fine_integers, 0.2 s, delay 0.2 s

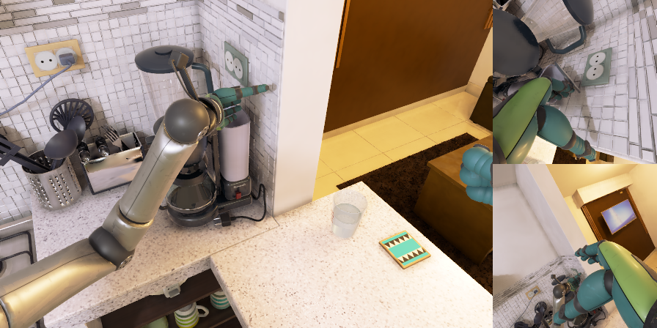R 417 -119 612, -21 96 -18, 87 27 40, 96, tips 15 -12 123, 21 106 124, 4 106 125, -13 107 122, -28 104 102. L 681 415 382, 100 -1 -5, 2 -84 54, 96, tips 15 12 123, 21 -106 124, 4 -106 125, -13 -107 122, -28 -104 102. Camera 271 -150 767, 45 62 -64, 81 -59 0
41683,-11899,61165,-8682,-17297,-12584,9600,1493,-1201,12307,2112,10563,12425,394,10632,12533,-1256,10667,12163,-2815,10435,10223,68123,41464,38177,19513,5603,18550,9600,1504,1201,12308,2106,-10578,12418,396,-10624,12529,-1255,-10688,12155,-2815,-10440,10220

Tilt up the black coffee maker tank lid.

41686,-11898,61164,-8681,-17296,-12584,9600,1492,-1200,12307,2112,10562,12425,393,10631,12533,-1256,10666,12164,-2815,10434,10224,68510,43490,39989,19511,5595,18570,9600,1501,1195,12310,2112,-10563,12425,395,-10616,12531,-1257,-10692,12153,-2816,-10436,10223
